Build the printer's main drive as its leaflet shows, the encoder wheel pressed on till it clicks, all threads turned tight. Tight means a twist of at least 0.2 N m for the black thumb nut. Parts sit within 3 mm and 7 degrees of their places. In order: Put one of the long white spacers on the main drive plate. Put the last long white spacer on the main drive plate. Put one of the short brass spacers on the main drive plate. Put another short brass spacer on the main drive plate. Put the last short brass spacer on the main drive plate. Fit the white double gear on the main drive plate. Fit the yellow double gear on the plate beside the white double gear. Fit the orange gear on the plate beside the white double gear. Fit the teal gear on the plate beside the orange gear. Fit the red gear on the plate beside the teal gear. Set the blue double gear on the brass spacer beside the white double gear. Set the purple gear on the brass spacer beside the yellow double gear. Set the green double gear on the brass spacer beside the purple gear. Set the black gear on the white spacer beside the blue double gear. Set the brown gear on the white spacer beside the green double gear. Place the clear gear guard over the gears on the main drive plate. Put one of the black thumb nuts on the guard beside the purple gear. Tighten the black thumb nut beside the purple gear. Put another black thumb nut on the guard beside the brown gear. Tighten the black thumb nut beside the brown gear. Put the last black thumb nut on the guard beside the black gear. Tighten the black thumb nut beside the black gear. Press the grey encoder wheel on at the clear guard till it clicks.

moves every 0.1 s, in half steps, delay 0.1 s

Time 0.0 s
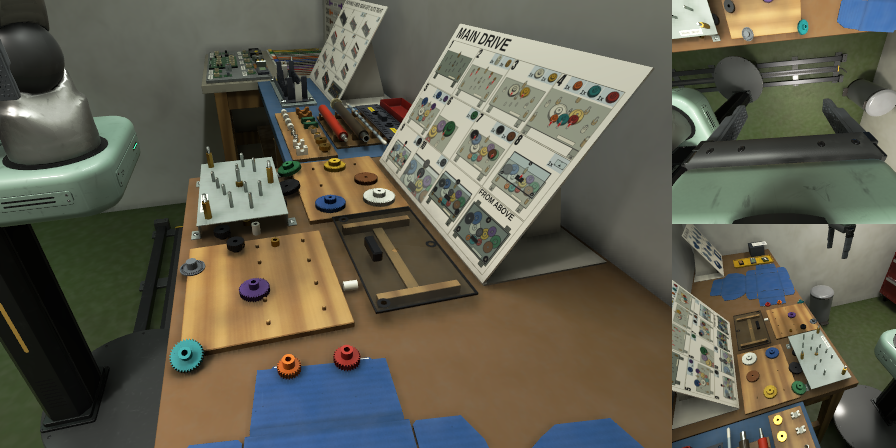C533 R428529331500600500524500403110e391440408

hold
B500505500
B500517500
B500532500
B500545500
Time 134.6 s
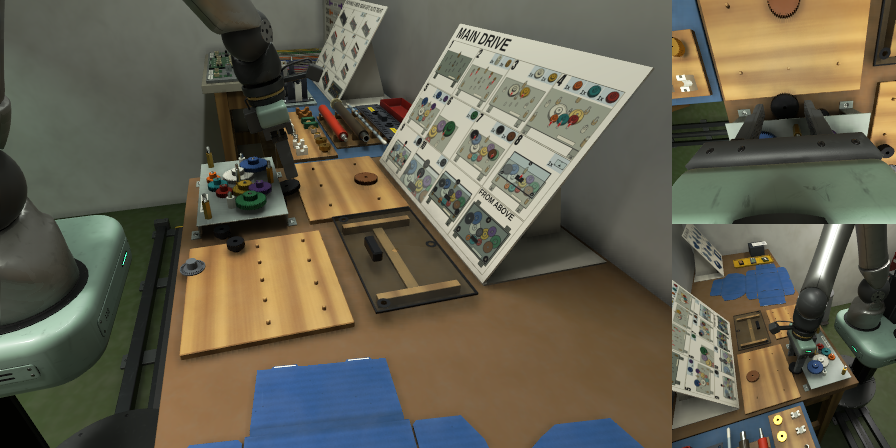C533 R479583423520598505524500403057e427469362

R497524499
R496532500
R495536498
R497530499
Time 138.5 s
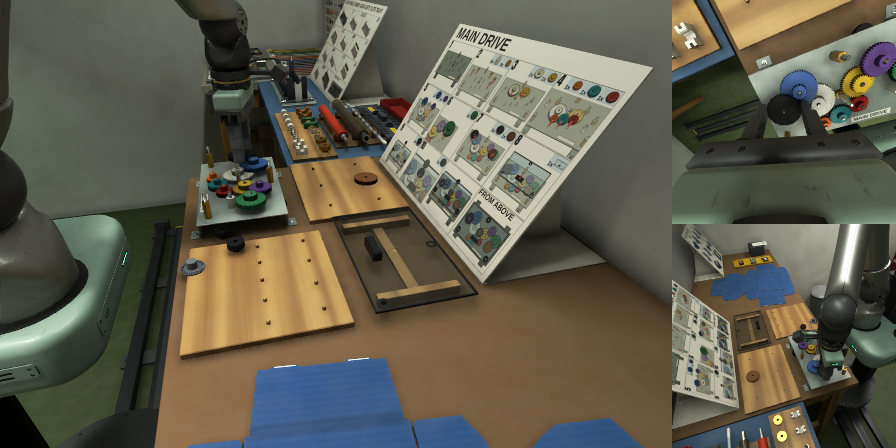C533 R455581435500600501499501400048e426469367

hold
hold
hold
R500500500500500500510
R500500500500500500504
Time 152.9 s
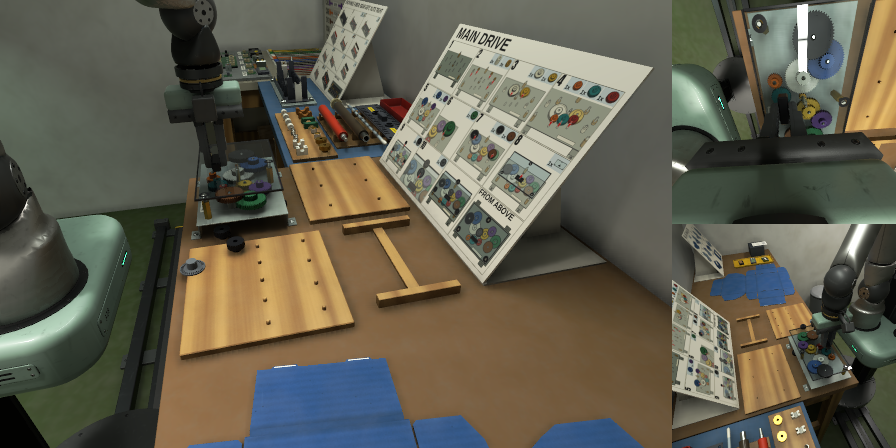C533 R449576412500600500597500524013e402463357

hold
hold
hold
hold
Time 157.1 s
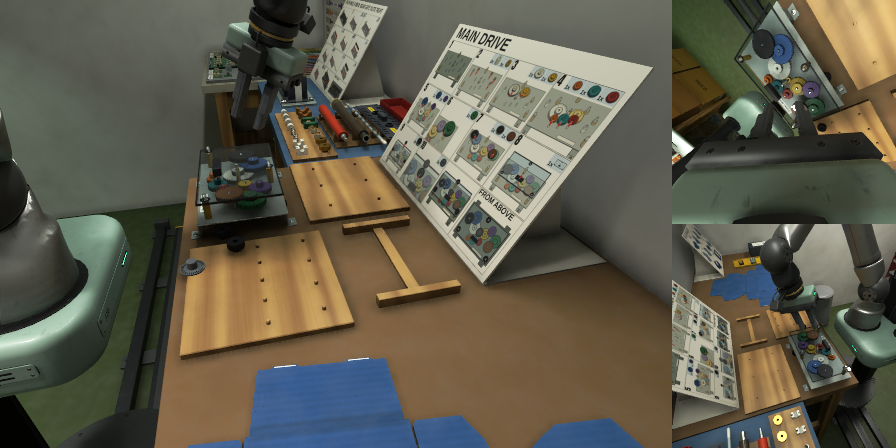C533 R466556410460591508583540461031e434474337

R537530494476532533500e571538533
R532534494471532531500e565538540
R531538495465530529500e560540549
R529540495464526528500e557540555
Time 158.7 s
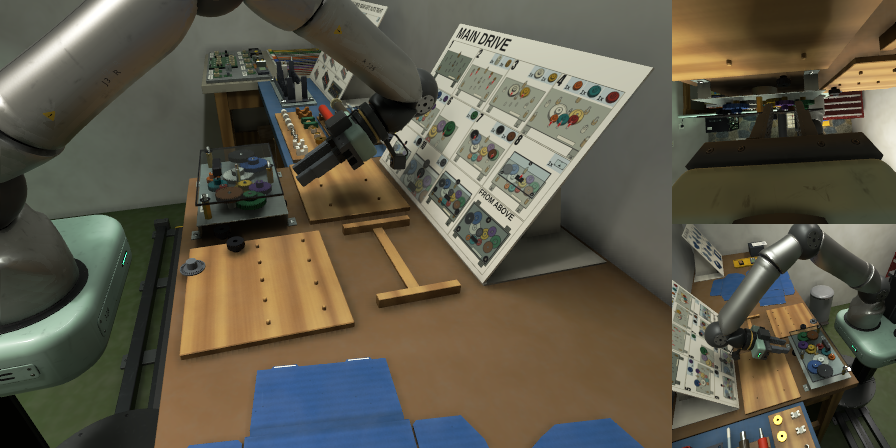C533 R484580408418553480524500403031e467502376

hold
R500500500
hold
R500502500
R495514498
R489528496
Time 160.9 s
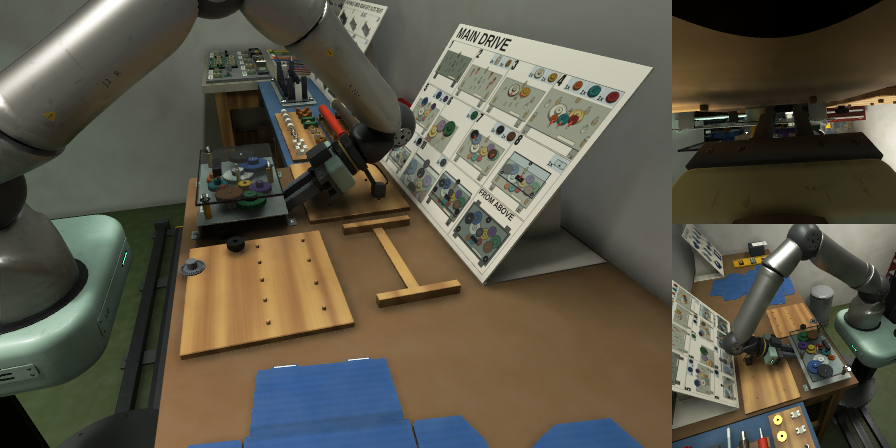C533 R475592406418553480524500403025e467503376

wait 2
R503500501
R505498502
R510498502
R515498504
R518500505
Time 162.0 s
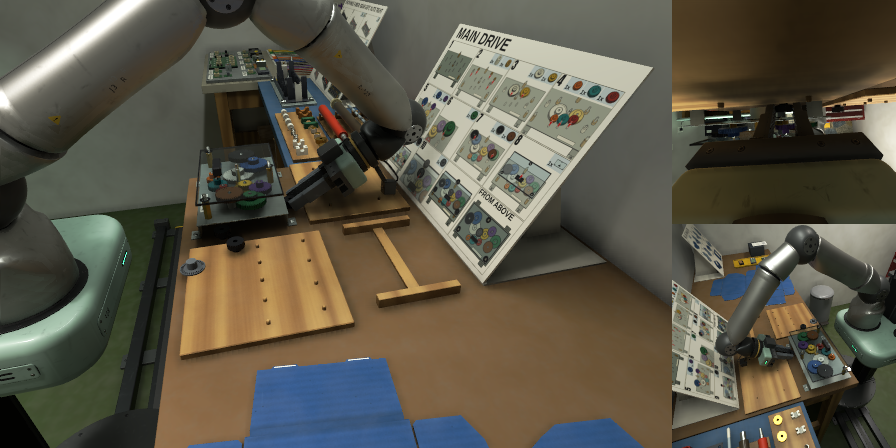C533 R480590407417553480524500403025e469505377

R501432502500502500500
R493426508500518500500
R483430515500538500500
R473452523500562500500
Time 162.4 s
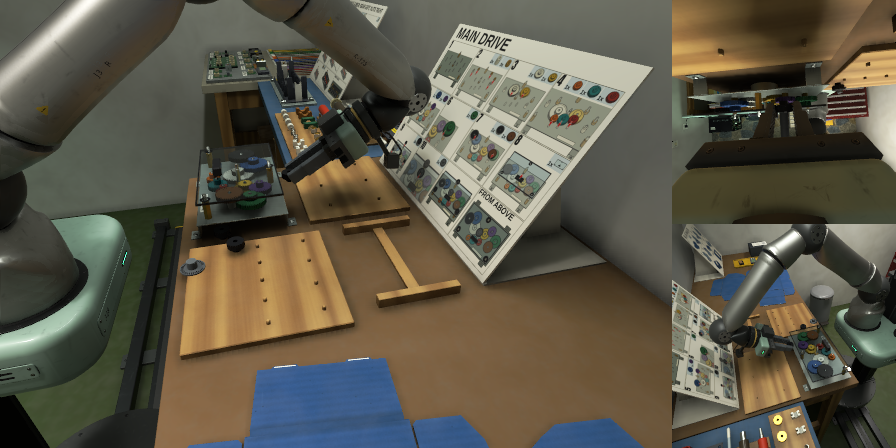C533 R480576408417553484518500402025e464498375

R469480532501578502500
R471496531501580502500
R473500528500570500500
R481502520500552500500
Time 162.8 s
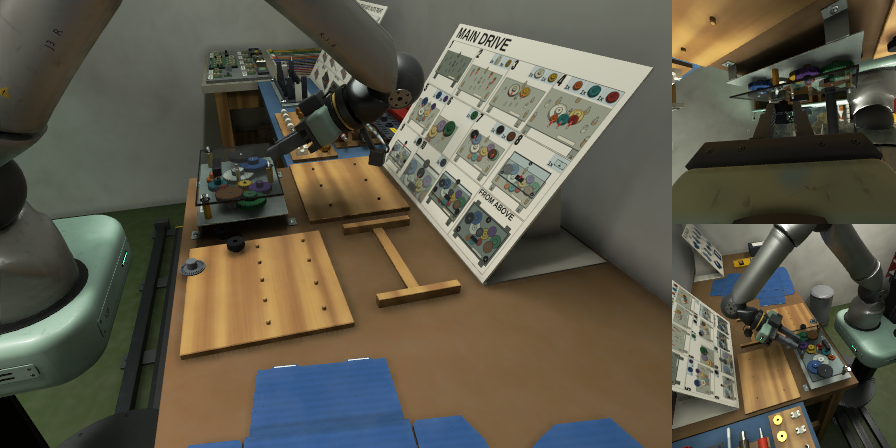C533 R473570414420553528466500406025e454486366

R488502512500534500500
R496502506500516500500
R498500501500504500500
hold
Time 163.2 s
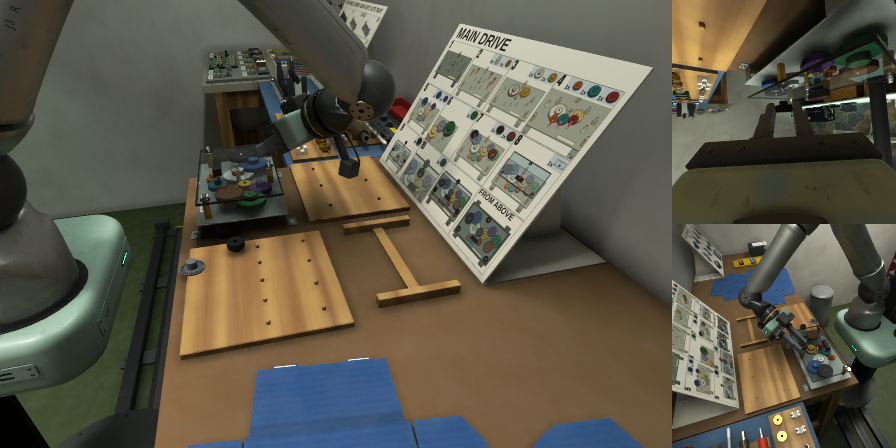C533 R470570417431553550441500419025e447480362

hold
R500510500
R498518501
R497518499
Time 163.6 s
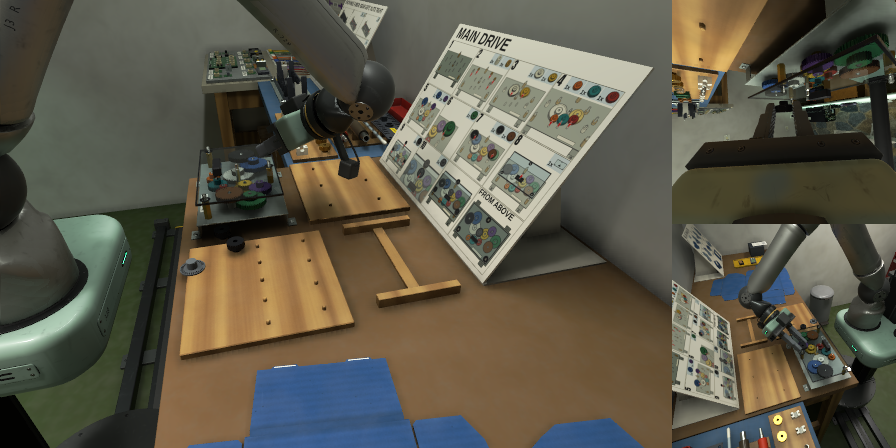C533 R470571417431553550441500419025e447480362

R499514498
R500512500
R500512500
hold
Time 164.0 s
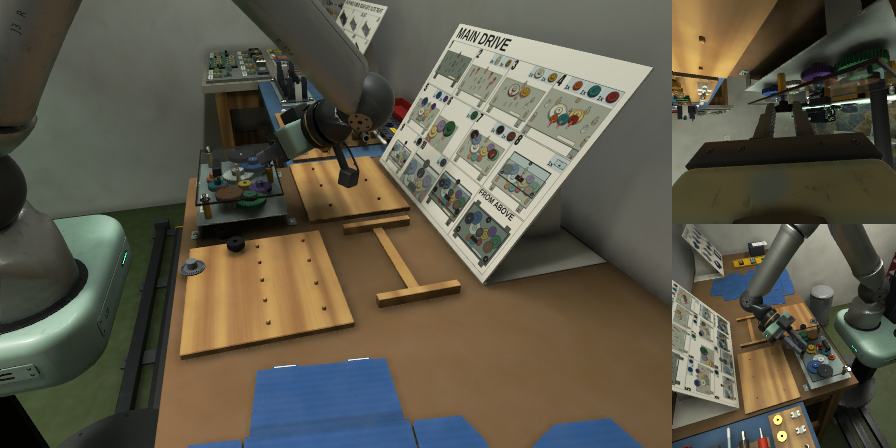C533 R470574417431553550441500419025e449482363

hold
R498502501500500500510
R498502501500500500509
R500500500499498498500
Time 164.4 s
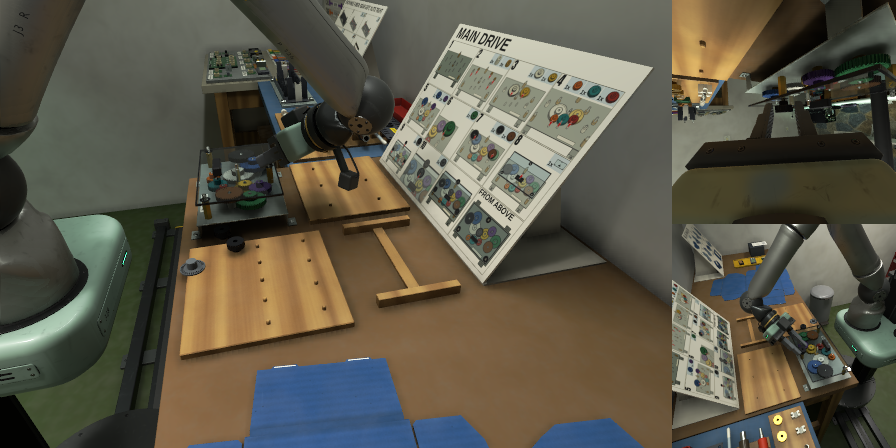C533 R470575417431553550441500419035e450482363

R500500500494490492500
R500500500491480485500
R500498500486464475500
R499498498484452466500
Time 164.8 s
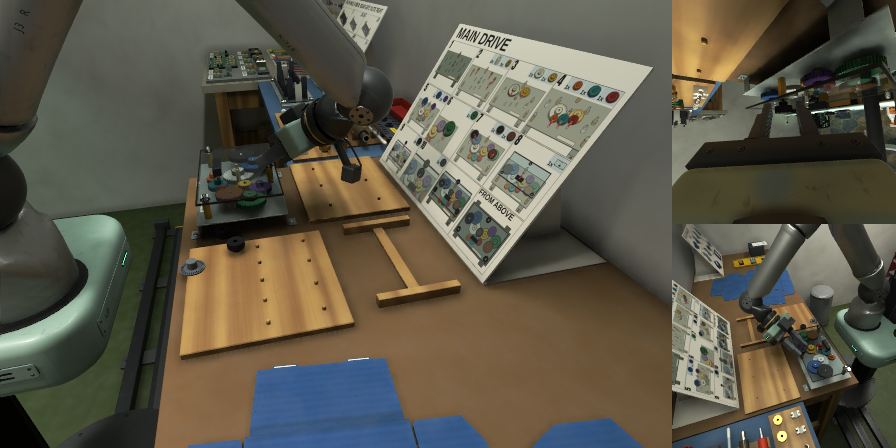C533 R470575417431559543448500415034e448481365

R498500501484446457500
R500500500487444453500
R500502500493444452500
R500502500499442452500
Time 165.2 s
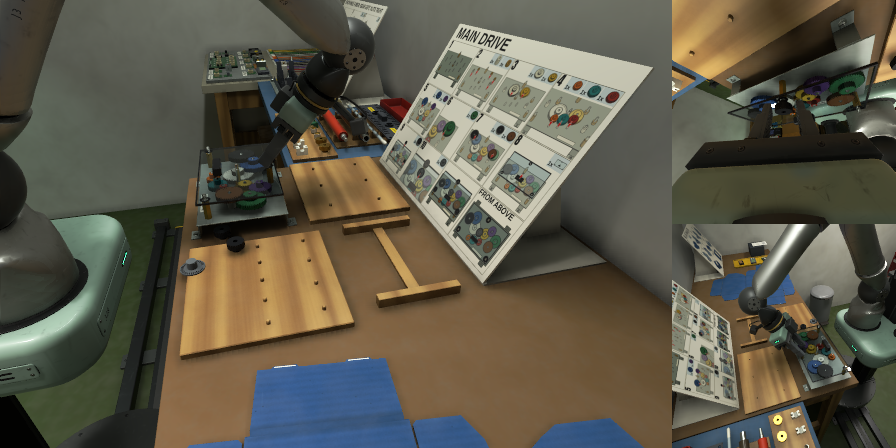C533 R470575417443582509485500401034e440477372

R500502500504442452500
R500502500508444452500
R500502500513448456500
R500500500514452463500
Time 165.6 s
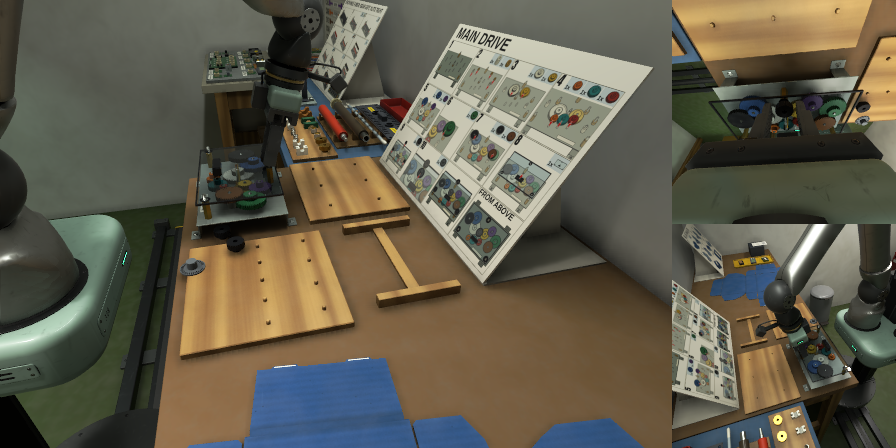C533 R470576417477597493529501404034e426470372

R500500500511464473500
R500502500510478484500
R502502499506490493500
hold
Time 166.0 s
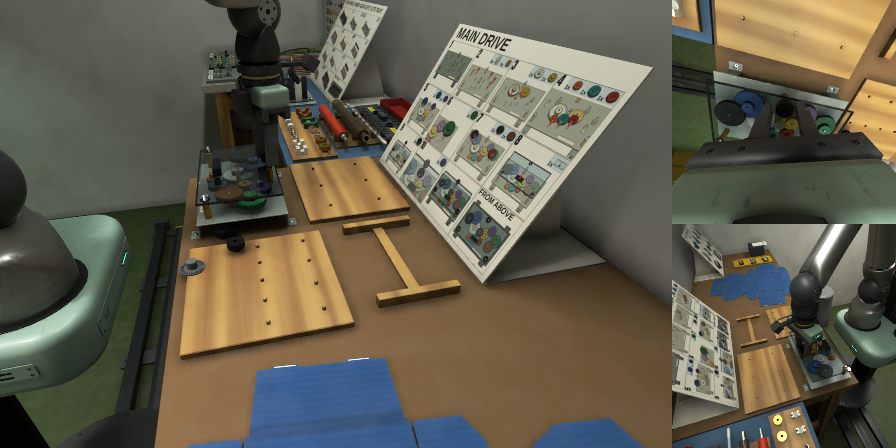C533 R470576417499600499555500417034e415466368

hold
hold
hold
R501500502500500500487
hold
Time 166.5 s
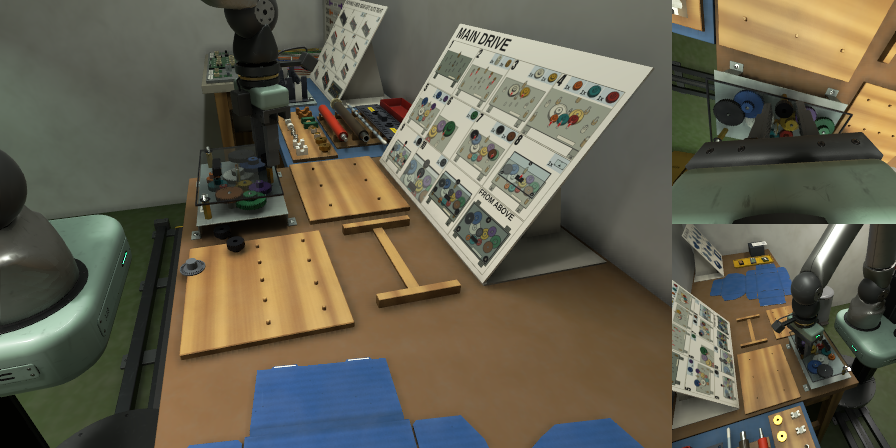C533 R470576417500600500556500417034e414465368

R500500500
hold
R500500500500508500500
R500500500500544500500
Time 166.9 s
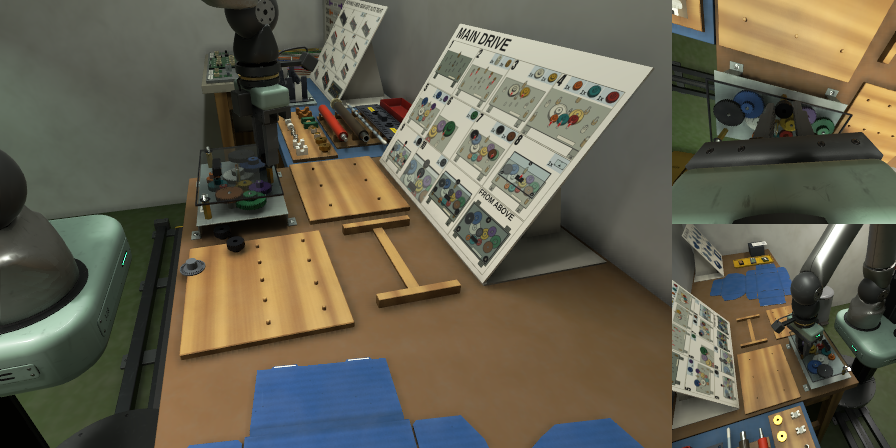C533 R470576417500600500555500417025e414465368

R500500500500582500500
R500500500500600500500
R500500500500604500500
R500500500500604500500
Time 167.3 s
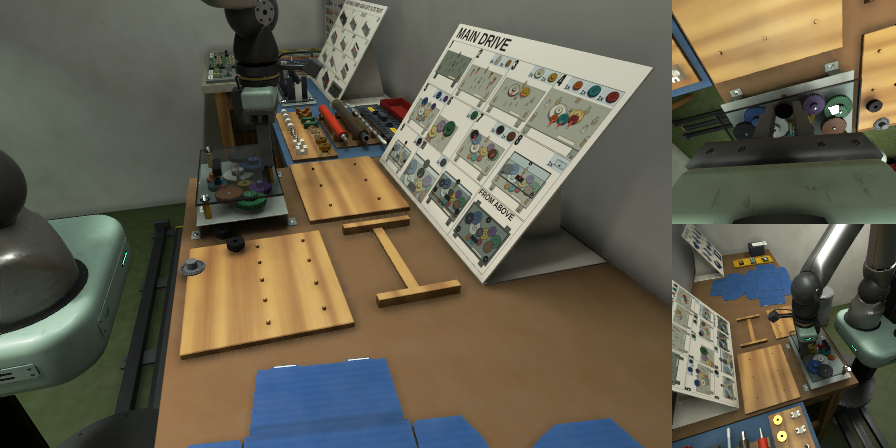C533 R470576417500600500497500400025e414465369

R500500500500602500500
R500500500500602500500
R500500500500604500500
R500500500500604500500
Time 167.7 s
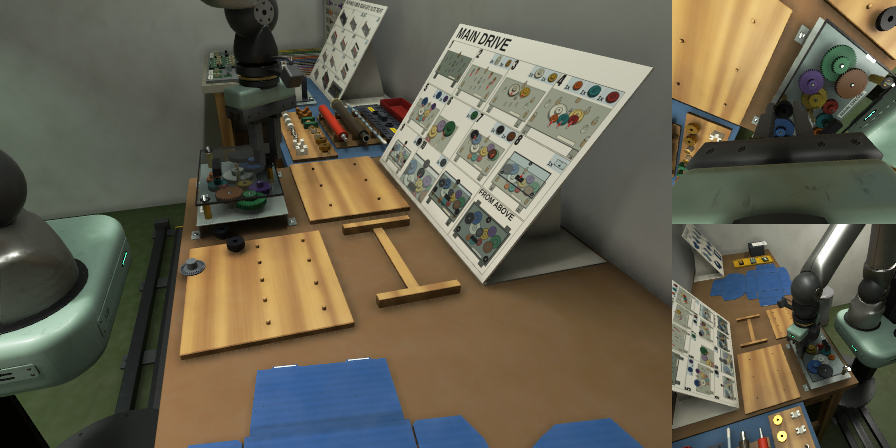C533 R470576417500600500434500425025e413465370

R500500500500604500500
R500500500500604500500
R500500500500604500500
R500500500500602500500
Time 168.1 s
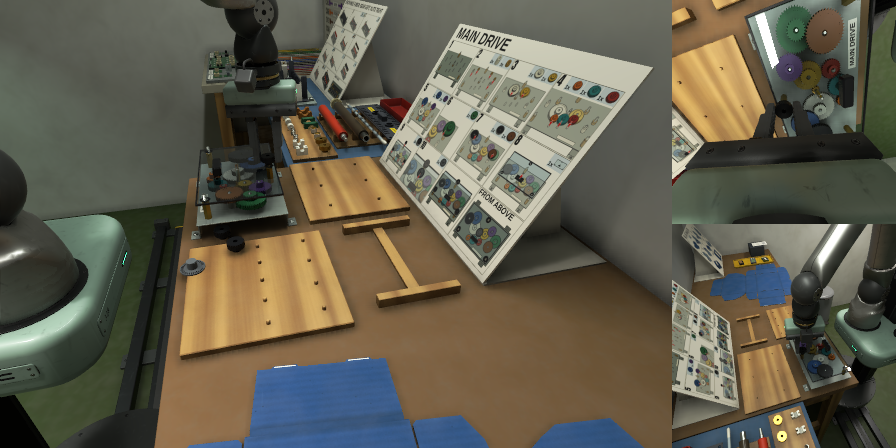C533 R471576417500600500400500505025e412465371

R500500500500596500510
R500500500500560500507
hold
hold
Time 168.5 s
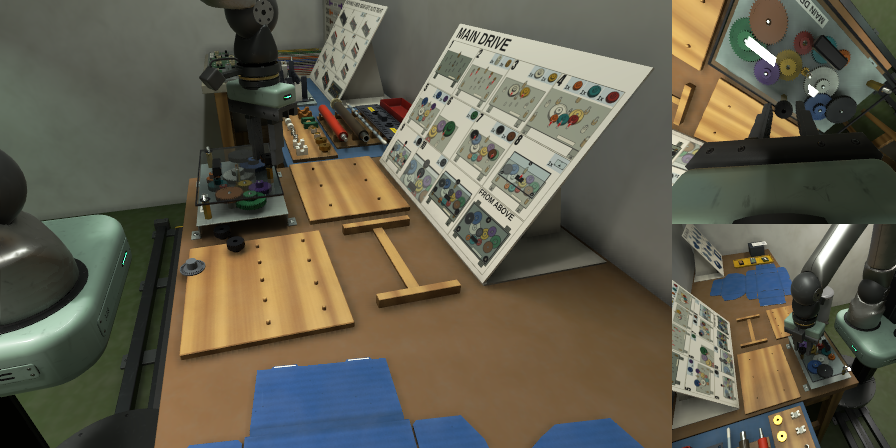C533 R471576417500600500418500557032e412465372

R500500500500492500500
R500500500500454500500
R500500500500412500500
R500500500500394500500
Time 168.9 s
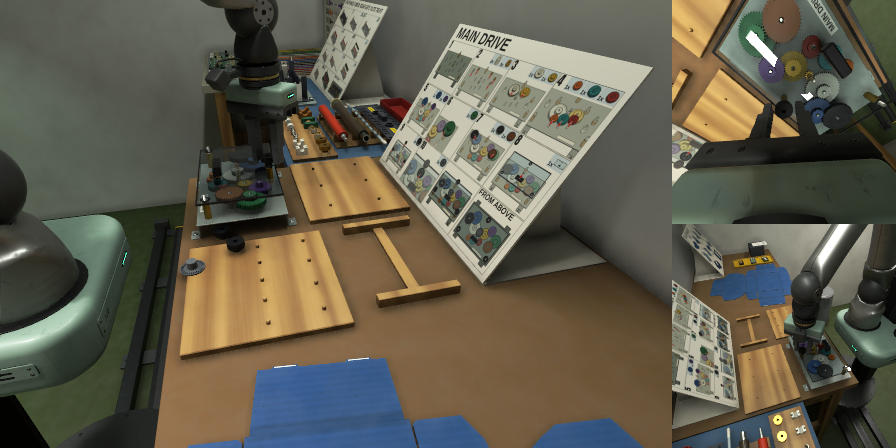C533 R471576417500600500407500536032e412465372

R500500500500390500500
R500500500500390500500
R500500500500392500500
R500500500500392500500
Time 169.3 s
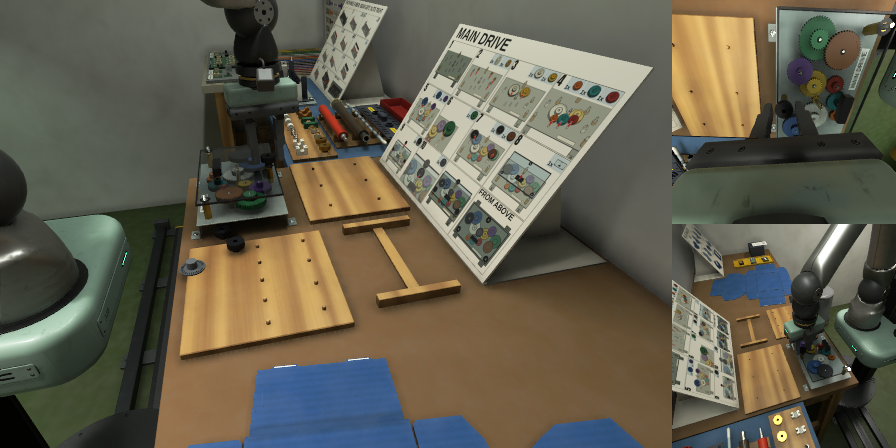C533 R471576417500600500411500455032e412465371

R500500500500390500500
R500500500500390500500
R500500500500392500500
R500500500500390500500
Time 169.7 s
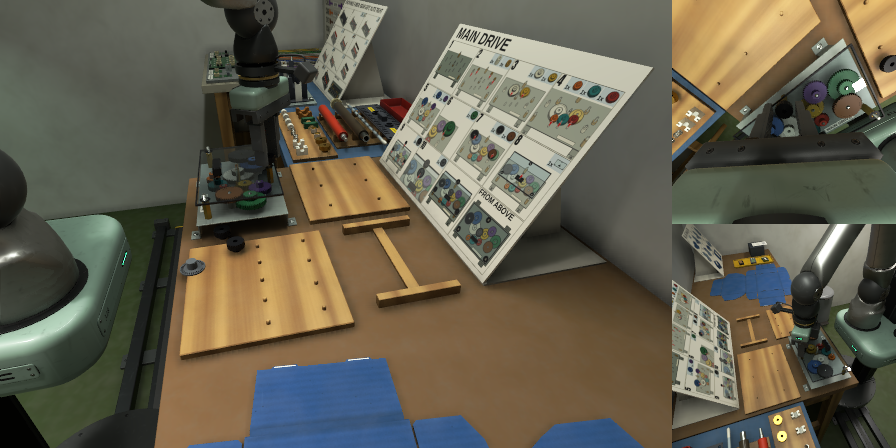C533 R470576417500600500474500403032e413465370

R500500500500390500500
R500500500500392500500
R500500500500390500500
R500500500500390500500
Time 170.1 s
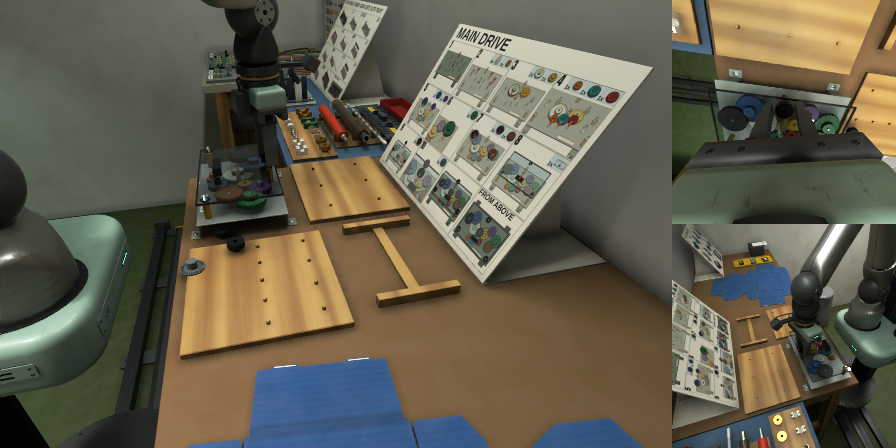C533 R471576417500600500554500416032e414465369

R500500500500392500500e508502489
R500500500500392500500
R502500499499390498500
R498498501499390498500
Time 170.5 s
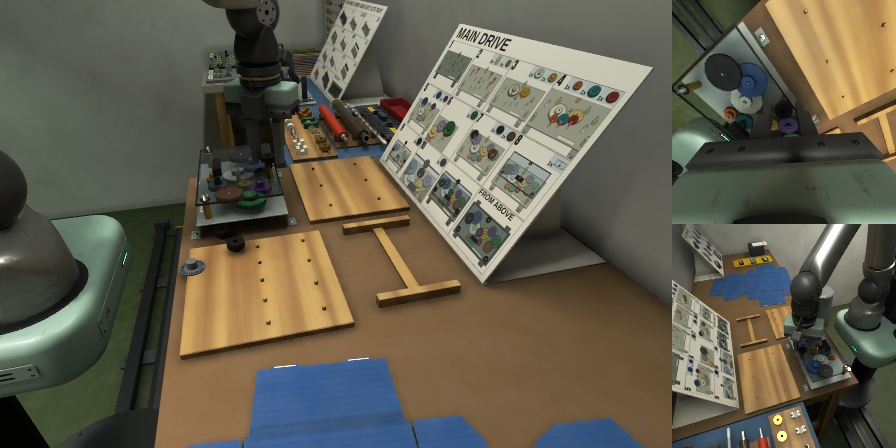C533 R471576417500600500599500485032e415466367

R499500498500392500500
R500500500500392500500
R500500500500392500500
R500500500500390500500
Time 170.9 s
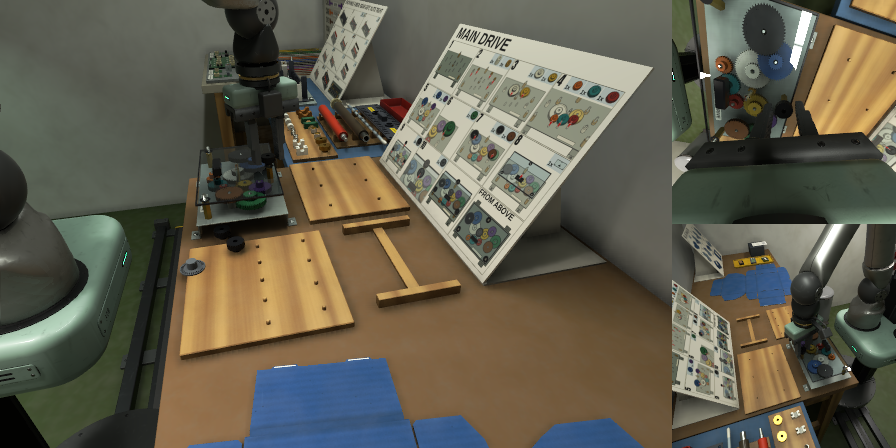C533 R470576417500600500578500563032e416466365

R500500500500390500500
R500500500500390500500
R500500500500398500500
R500500500500438500500
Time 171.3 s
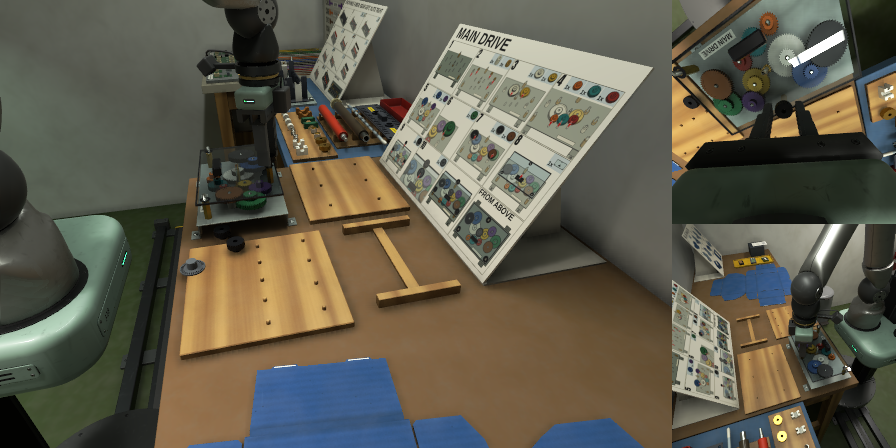C533 R470576417500600500506500600032e418466364

R500500500500480500500
hold
hold
R500500500500500500489
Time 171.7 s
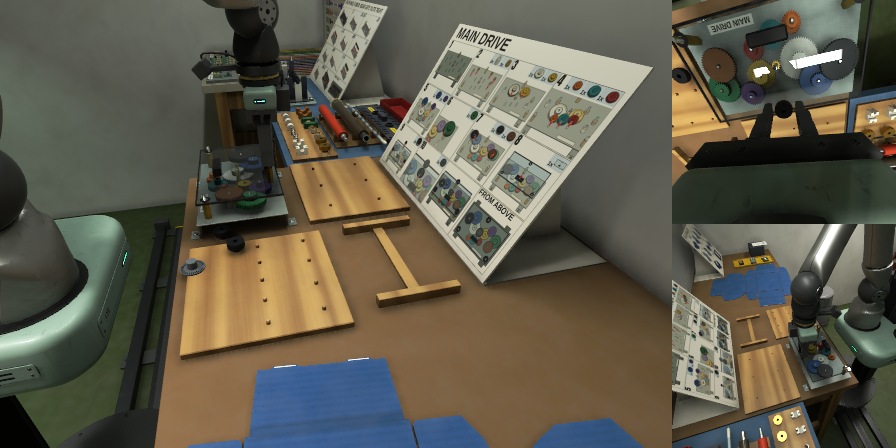C533 R471576417500600500488500599032e418466363

hold
hold
hold
R500500500500526500500
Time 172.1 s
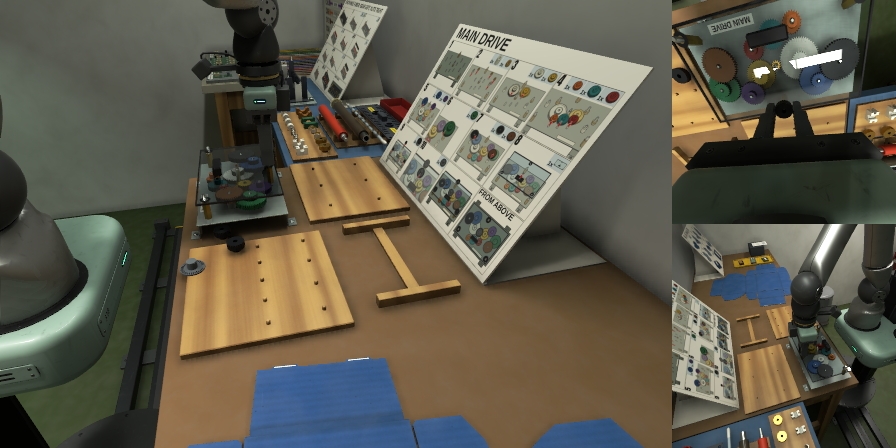C533 R471576417500600500488500599024e418466363

R500500500500570500500
R500500500500598500500
R500500500500608500500
R500500500500608500500
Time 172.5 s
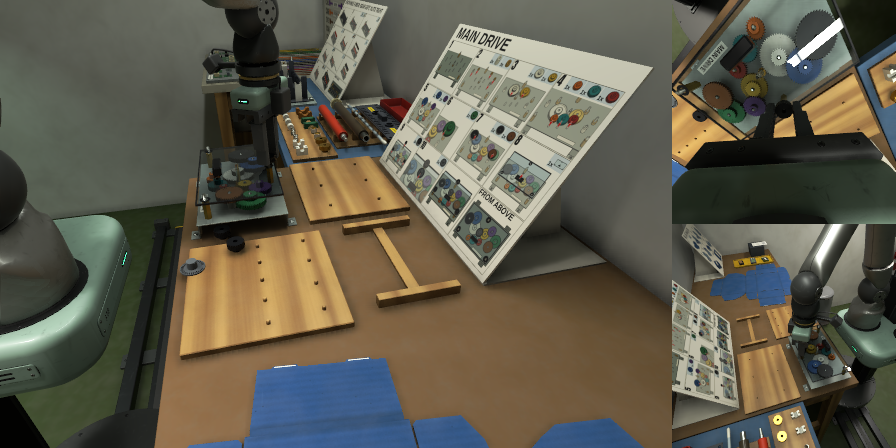C533 R471576417500600500542500591024e417466364

R500500500500608500500
R500500500498610501500
R500500500498610501500
R500500500500610500500
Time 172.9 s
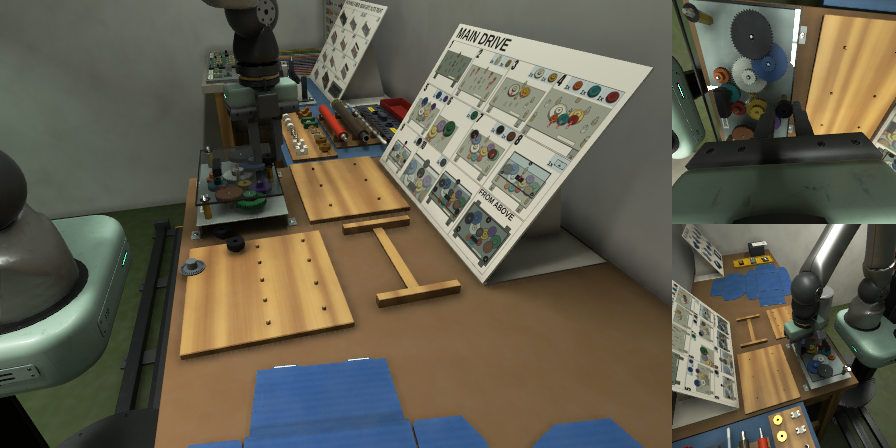C533 R471576417500600500596500529024e416466366

R500500500500610500500
R500500500500608500500
R500500500500608500500
R500500500500610500500
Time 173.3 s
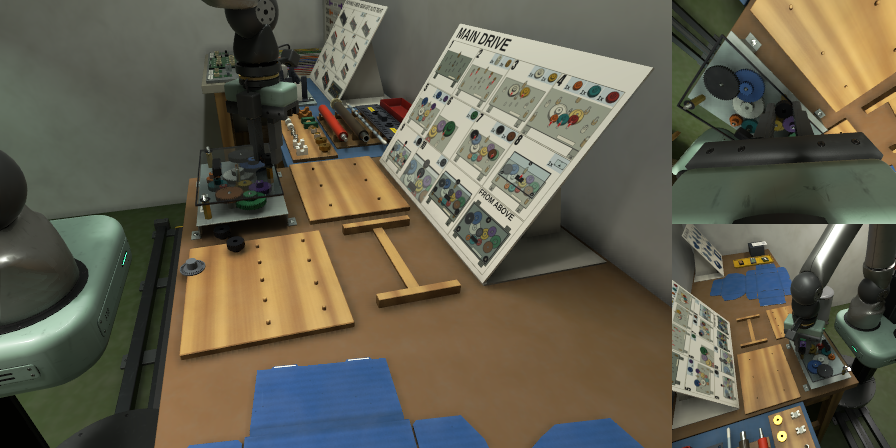C533 R470576417500600500586500449024e415466368

R500500500500610500500
R500500500500608500500
R500500500500608500500
R500500500500610500500
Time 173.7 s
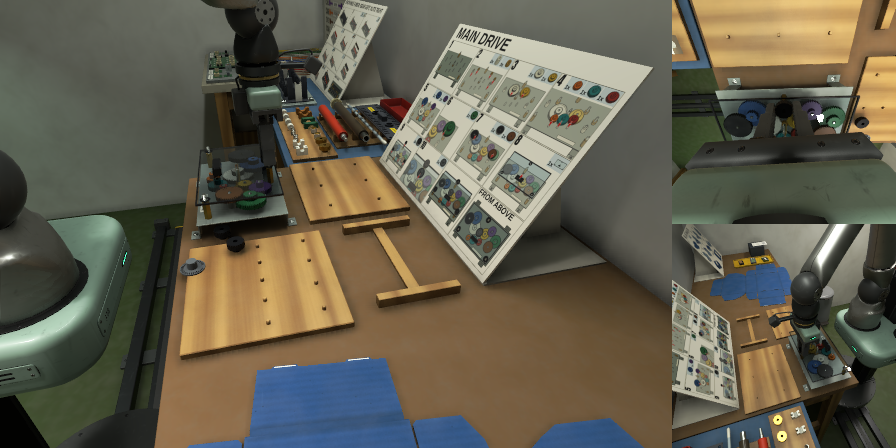C533 R470576417500600500520500402024e414465369

R500500500500610500500
R500500500500608500500
R500500500500610500500
R500500500500610500500
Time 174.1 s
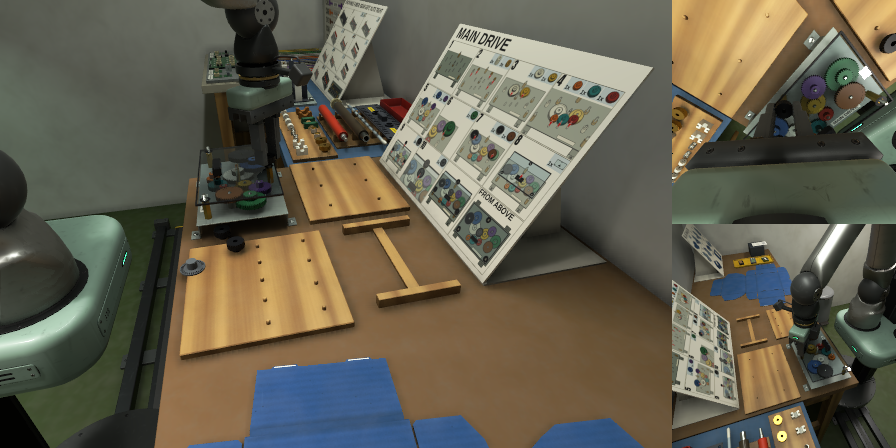C533 R470576417500600500440500420024e413465370

R500500500500610500500
R500500500500610500500
R500500500500608500500
R500500500500608500500
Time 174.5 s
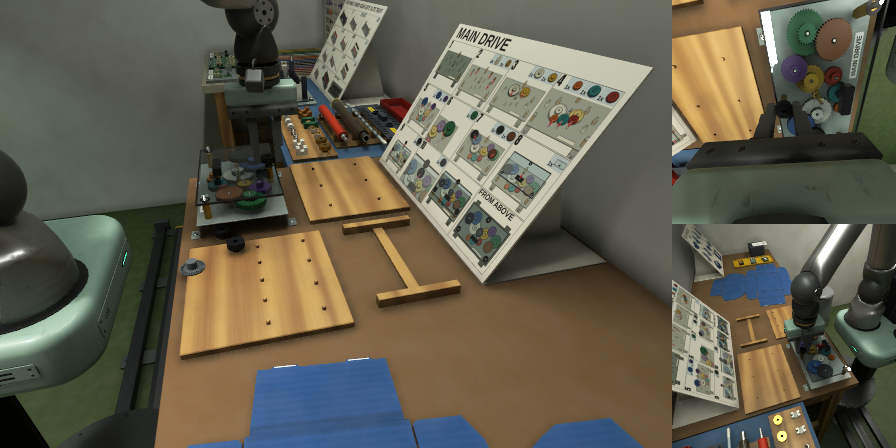C533 R471576417500600500402500481024e412465371

R500500500500610500500
R500500500500586500510
R500500500500540500507
hold
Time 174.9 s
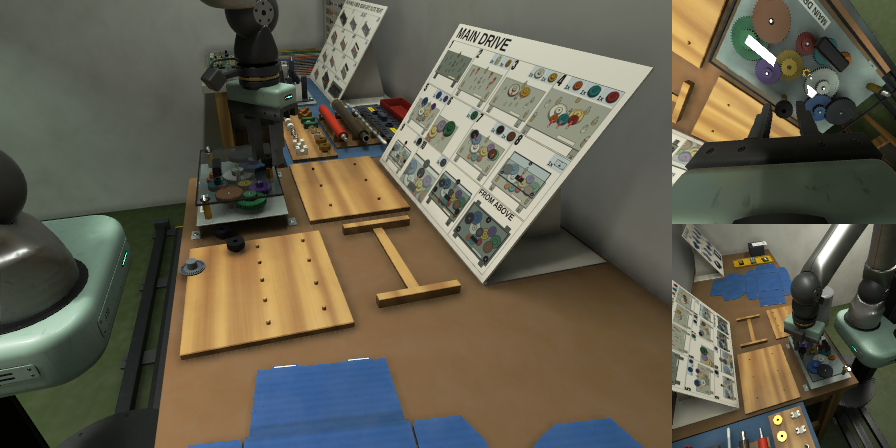C533 R471576417500600500417500556034e411465372

hold
R500500500500474500500
R500500500500430500500
R500500500500400500500
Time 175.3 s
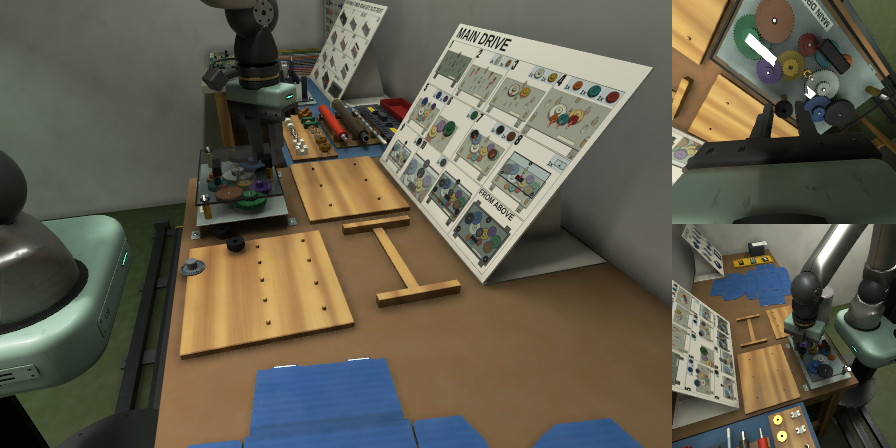C533 R471576417500600500410500544031e411465372

R500500500500392500500
R500500500500392500500
R500500500500390500500
R500500500500390500500
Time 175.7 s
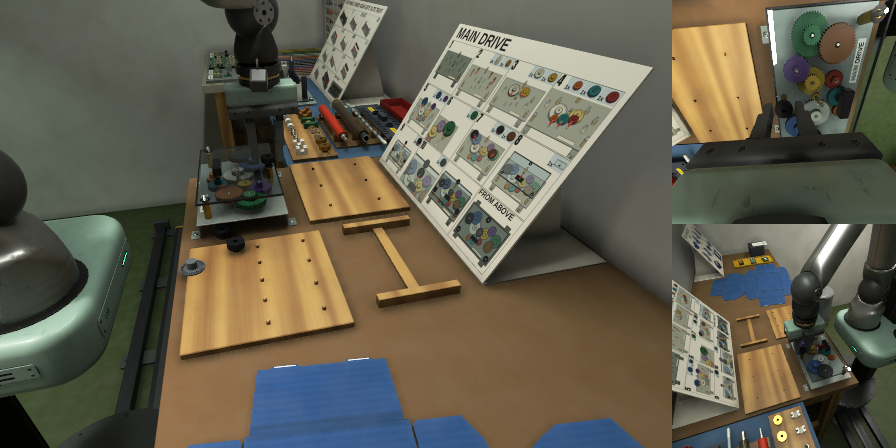C533 R471576417500600500407500464031e412465371

R500500500500392500500
R500500500500392500500
R500500500500390500500
R500500500500390500500
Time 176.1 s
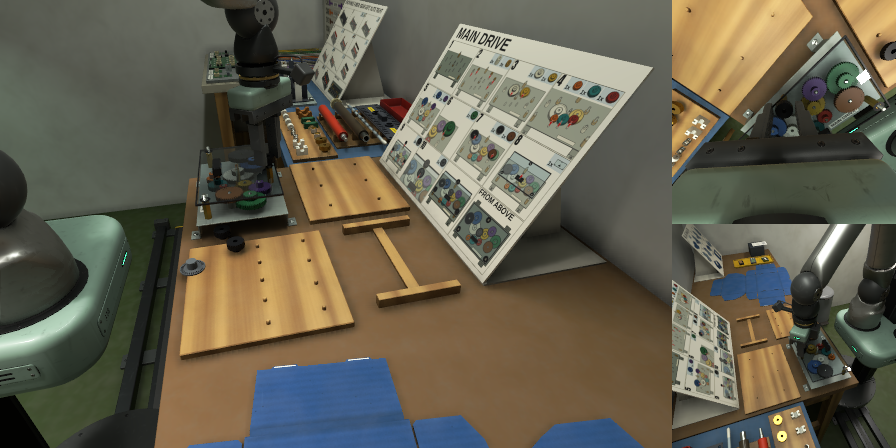C533 R471576417500600500464500407031e413465370

R500500500500392500500e508500489
R499500498500392500500
R501500497500392500500
R500500500500390500500
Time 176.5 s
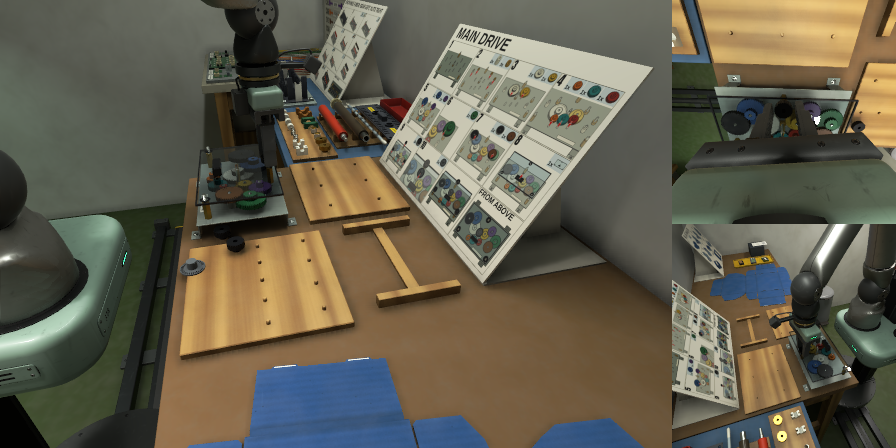C533 R470576417500600500545500411031e414465368

R500500500500390500500
R500500500500390500500
R500500500500390500500
R500500500500390500500
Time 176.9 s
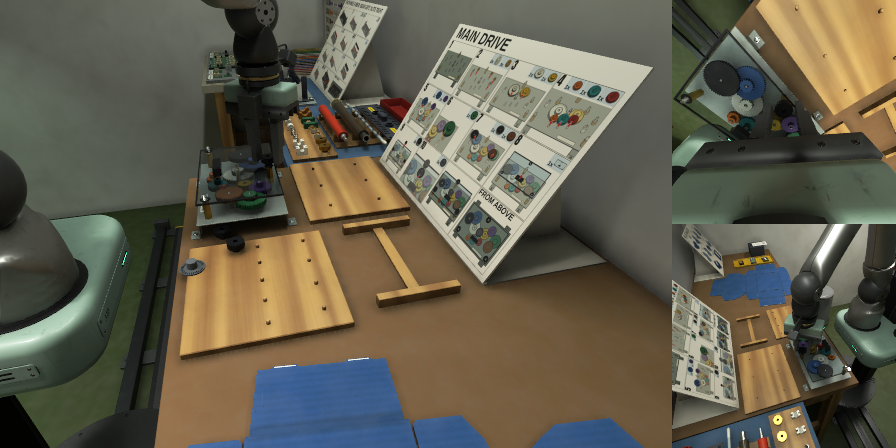C533 R471576417500600500597500474031e415466367

R500500500500392500500
R500500500500392500500
R500500500500392500500
R500500500500390500500
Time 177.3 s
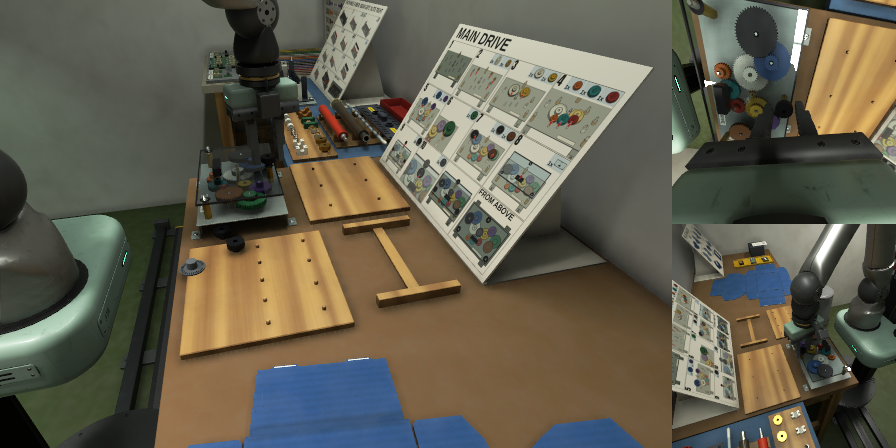C533 R471576417500600500584500554031e416466366

R500500500500390500500
R500500500500390500500
R500500500500392500500
R500500500502418499500
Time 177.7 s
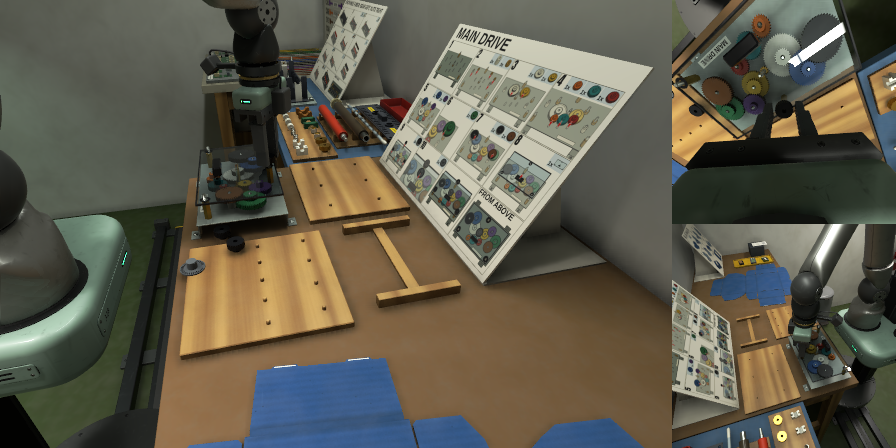C533 R471576417500600500515500599031e418466364

R500500500500460500500
R500500500500490500500
hold
hold
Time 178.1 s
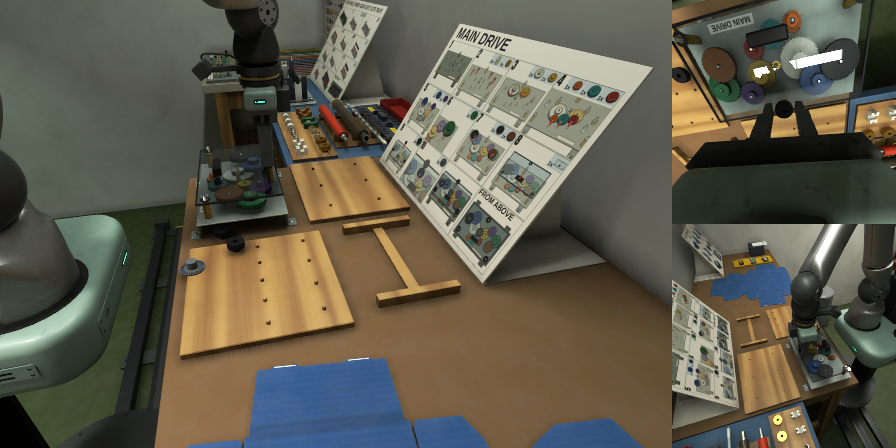C533 R471576417500600500487500599031e418466363

hold
R500500500500500500490
hold
hold
hold
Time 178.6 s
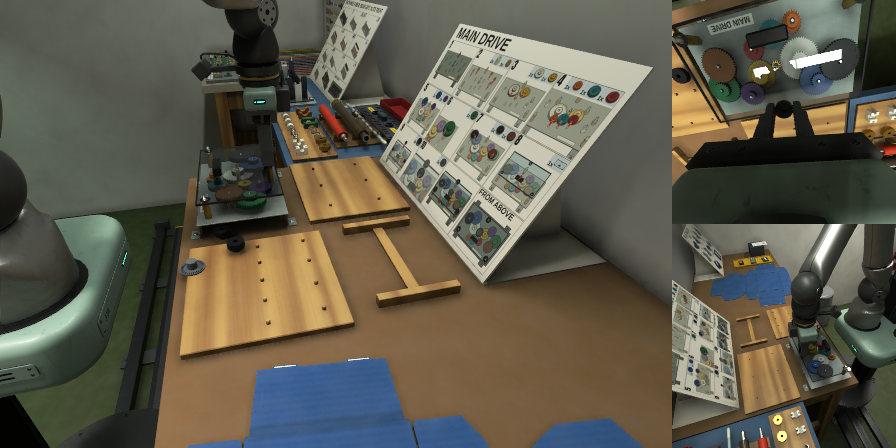C533 R471576417500600500488500599025e418466363

R500500500500508500500
R500500500500546500500
R500500500500588500500
R500500500500606500500
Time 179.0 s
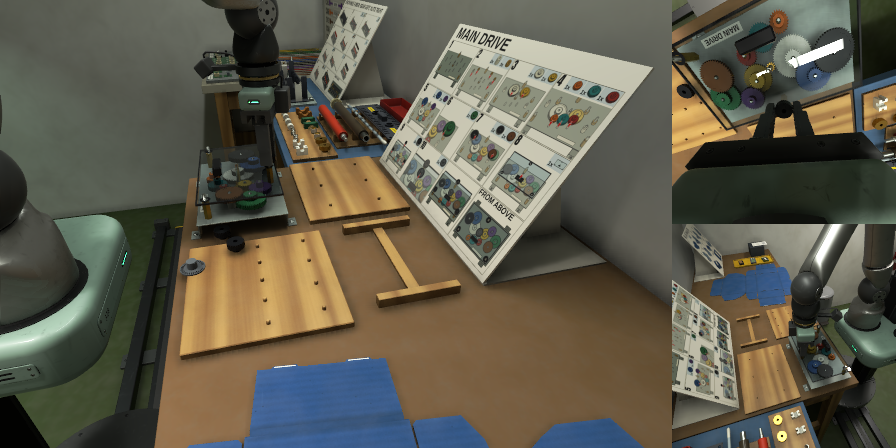C533 R471576417500600500512500599025e418466364

R500500500500610500500
R500500500500610500500
R500500500500608500500
R500500500500608500500
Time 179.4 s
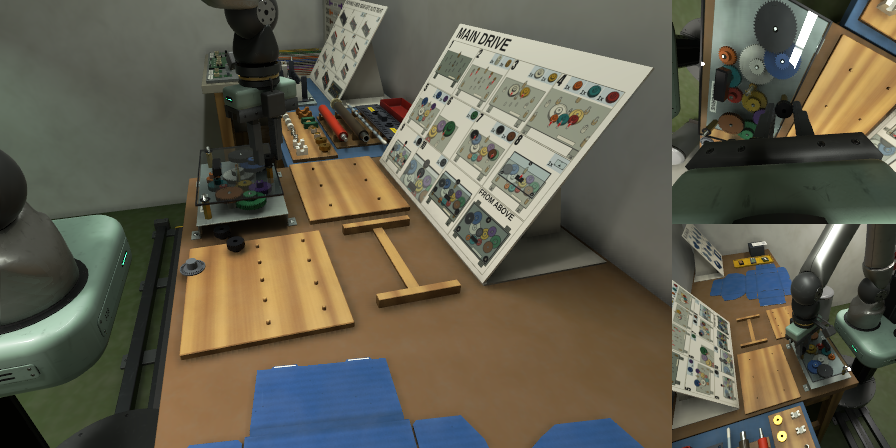C533 R471576417500600500575500566025e416466366

R500502500500610500500
R500502500500610500500
R500502500500610500500
R500502500500608500500
